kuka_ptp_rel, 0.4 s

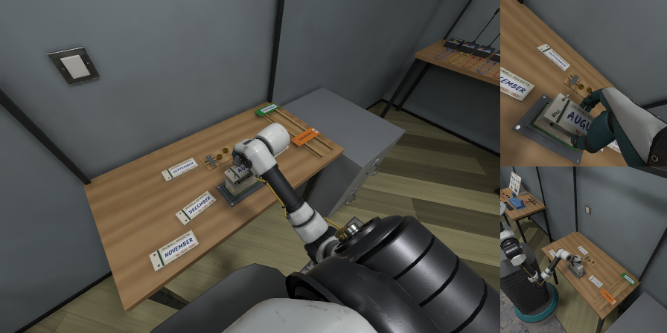R joints 8 21 121 20 -88 6, 464 -288 111, 0 -3 -100, 100 9 0, 52, tips 15 12 124, 24 79 126, 7 79 125, -10 43 56, -22 42 51. Torso joints 360. Base. Head -34 49. Camera 79 -32 661, 52 -38 -77, -56 -83 3

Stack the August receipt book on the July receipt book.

PTP_REL {A1 -1.42, A2 -0.83, A3 -2.40, A4 -0.49, A5 3.36, A6 -0.40}
GRIP(37.1)
SET_thumb({thumb_x 0.5, thumb_y -9.0, thumb_z 1.0})
SET_index({index_x 1.0, index_y 3.6, index_z 1.0})
SET_middle({middle_x 0.2, middle_y 4.8, middle_z 1.6})
